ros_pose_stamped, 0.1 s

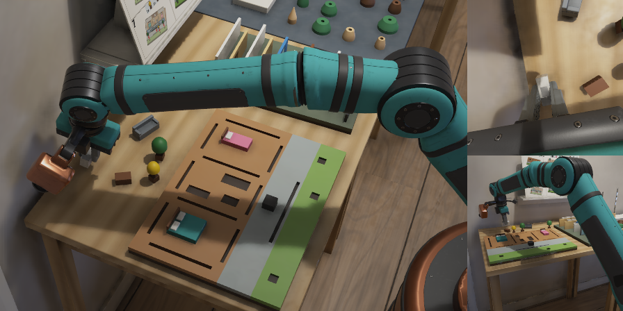R 1022 -55 803, 15 -21 -97, -96 21 -19, 17. Camera 702 810 1830, 2 -66 -75, -99 -9 5
pose: {position: {x: 1.0222, y: -0.0548, z: 0.8034}, orientation: {x: 0.615, y: -0.778, z: 0.129, w: 0.009}}
gripper: {position: 0.0173}

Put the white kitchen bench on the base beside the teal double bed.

pose: {position: {x: 1.0118, y: -0.0517, z: 0.8212}, orientation: {x: 0.640, y: -0.758, z: 0.125, w: 0.008}}
gripper: {position: 0.0002}
